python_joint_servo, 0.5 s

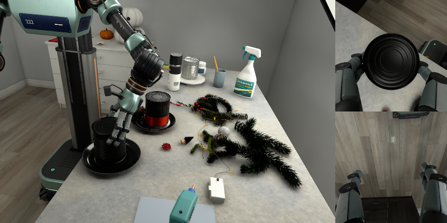R joints 25 0 82 0 -107 -90, 544 -237 -7, 0 0 -100, 0 100 0, 126, tips 0 -75 146, 12 74 147, -12 74 147. L joints 25 46 76 71 -93 24, 555 447 107, 25 -43 -86, -86 -50 0, 94, tips 0 57 146, 12 -54 147, -12 -55 147. Torso joints 692. Camera 1108 673 505, -87 -9 -48, -13 99 7
right.servo_j([0.434, 0.000, 1.439, 0.000, -1.873, -1.570])
right.gripper.move(0.126)
right.move_thumb(0.000, -0.075, 0.146)
right.move_index(0.012, 0.074, 0.147)
right.move_middle(-0.012, 0.074, 0.147)
left.servo_j([0.435, 0.808, 1.318, 1.238, -1.622, 0.414])
left.gripper.move(0.094)
left.move_thumb(0.000, 0.057, 0.146)
left.move_index(0.012, -0.054, 0.147)
left.move_middle(-0.012, -0.055, 0.147)
torso.move(0.692)

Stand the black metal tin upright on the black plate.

left.servo_j([0.430, 0.799, 1.304, 1.230, -1.611, 0.401])
left.gripper.move(0.095)
left.move_thumb(0.000, 0.060, 0.149)
left.move_index(0.012, -0.061, 0.149)
left.move_middle(-0.012, -0.061, 0.149)
